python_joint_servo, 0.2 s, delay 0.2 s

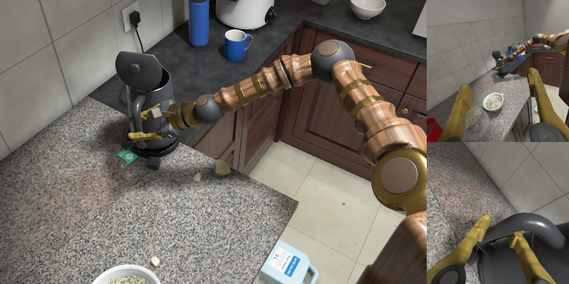R joints 39 96 114 92 3 15 76, 482 -680 177, 84 -32 -45, -16 -92 36, 30. L joints 145 41 33 110 48 -51 64, 430 61 470, -2 -100 -7, -100 2 2, 100. Torso joints 428. Camera 460 76 921, -16 -66 -73, -98 21 2
right.servo_j([0.689, 1.678, 1.982, 1.600, 0.048, 0.256, 1.319])
right.gripper.move(0.030)
left.servo_j([2.537, 0.720, 0.579, 1.922, 0.830, -0.897, 1.121])
left.gripper.move(0.100)
torso.move(0.428)

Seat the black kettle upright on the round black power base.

right.servo_j([0.627, 1.580, 2.096, 1.517, 0.200, 0.401, 1.124])
right.gripper.move(0.024)
left.servo_j([2.540, 0.725, 0.576, 1.925, 0.827, -0.900, 1.122])
